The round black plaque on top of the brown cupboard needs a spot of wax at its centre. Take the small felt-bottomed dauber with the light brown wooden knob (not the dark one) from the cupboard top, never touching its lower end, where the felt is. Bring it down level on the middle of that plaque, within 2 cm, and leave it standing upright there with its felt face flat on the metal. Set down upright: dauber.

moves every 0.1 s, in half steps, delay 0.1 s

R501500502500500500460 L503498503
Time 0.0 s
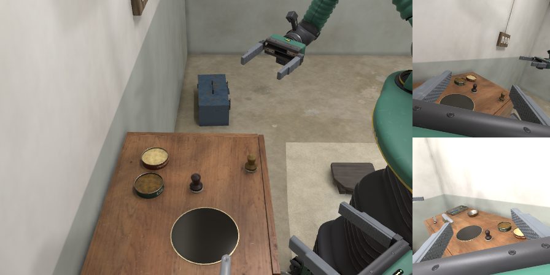C540 R535625485436507424423496564110e607551518 L545625352442507581582500558110e612550319

R494504499502500499460
R485510494505502495462
R472520487511502488500
R462530478516502483500
R458540469519504480500
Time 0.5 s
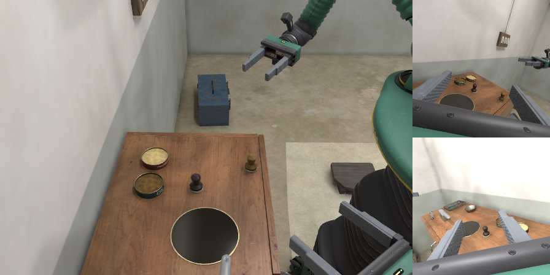C540 R530630482436518425423497564065e605550514 L545625352442507581582500558110e612550319

R461546464522506478500
R473552460524506477500
R484556457525506475500
R496560456525506475500
R511562455525504475500
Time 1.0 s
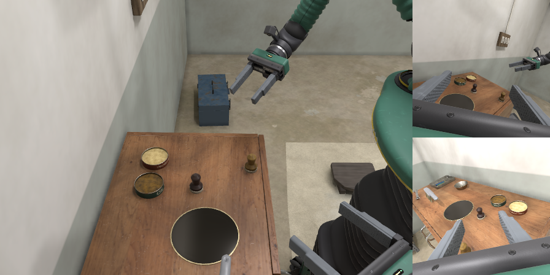C540 R523644470440545434426499567065e600546503 L545625352442507581582500558110e612550319

R525564455524504477500
R537566456524506477500
R546564462522506477500
R553556468520504478500
R547544476516502483500
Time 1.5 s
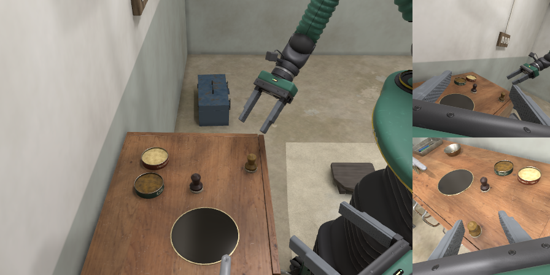C540 R532661459449569448429500570065e599543493 L545625352442507581582500558110e612550319

R536530486511500490500
R522518493505500495500
L501498502
hold
hold
